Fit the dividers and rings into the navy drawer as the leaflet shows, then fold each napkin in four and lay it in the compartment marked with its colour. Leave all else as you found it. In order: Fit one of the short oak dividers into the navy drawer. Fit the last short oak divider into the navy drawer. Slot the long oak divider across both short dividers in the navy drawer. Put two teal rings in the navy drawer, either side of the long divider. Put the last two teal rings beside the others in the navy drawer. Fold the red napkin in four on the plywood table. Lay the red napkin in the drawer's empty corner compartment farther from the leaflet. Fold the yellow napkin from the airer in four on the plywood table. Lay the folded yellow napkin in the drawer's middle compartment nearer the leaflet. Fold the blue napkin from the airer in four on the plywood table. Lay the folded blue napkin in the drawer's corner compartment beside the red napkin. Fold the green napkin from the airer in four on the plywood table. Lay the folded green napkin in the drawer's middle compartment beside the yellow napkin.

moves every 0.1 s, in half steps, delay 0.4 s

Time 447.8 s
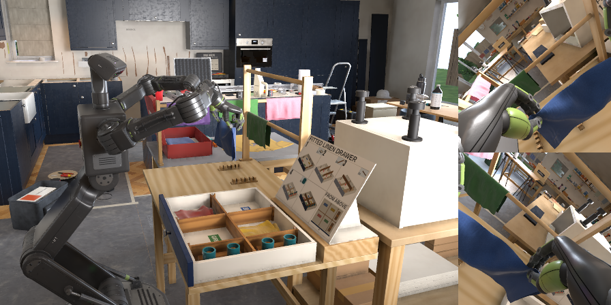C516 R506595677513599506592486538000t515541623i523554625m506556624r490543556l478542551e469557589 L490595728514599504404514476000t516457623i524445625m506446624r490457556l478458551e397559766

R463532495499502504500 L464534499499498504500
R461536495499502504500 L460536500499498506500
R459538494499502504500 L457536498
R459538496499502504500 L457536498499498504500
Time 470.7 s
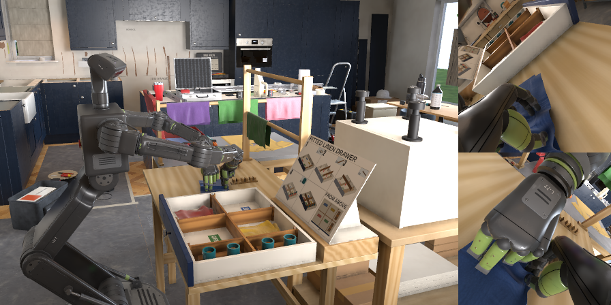C516 R496672706499600502473498596000t517533624i524547625m506546625r490543556l478542551e472608619 L475673701500600499473501596036t516485624i523433625m506435626r490460566l479461560e409605761

Li500504500m500505500
Li500504500m500504500
L496510503i500505500m500504500
L496508503i500505500m500505500
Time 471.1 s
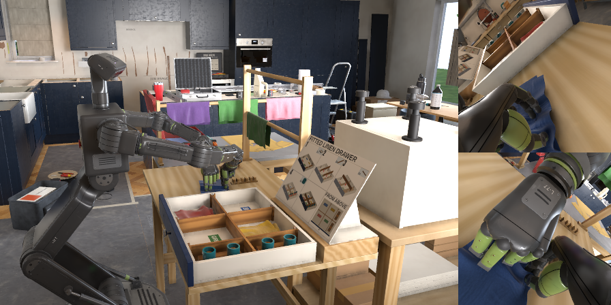C516 R496672706499600502473498596000t517533624i524547625m506546625r490543556l478542551e472608619 L475673701501600499473501596031t515485624i523437625m506442625r490460566l479461560e409605761

Li500505500m500505500
L496506501i500505500m500505500
Li500505500m500504500e498494502
L498506500i500506500
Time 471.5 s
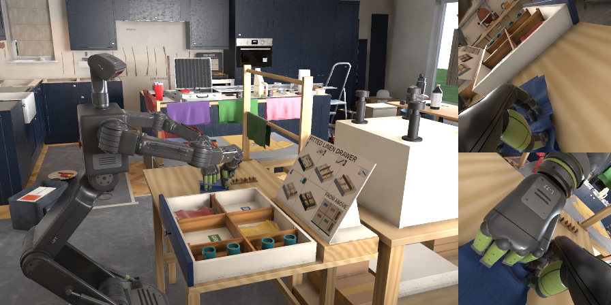C516 R496672706499600502473498596000t517533624i524547625m506546625r490543556l478542551e472608619 L475673701500600499473501596024t515485624i524443625m506448625r490460566l479461560e409605761

Li500506499
Lt500491500i499503499m500502499
Lt501482498i498505498m499505497r500499498l500500498
Lt502475495i497507497m499508495r500500497l501500497
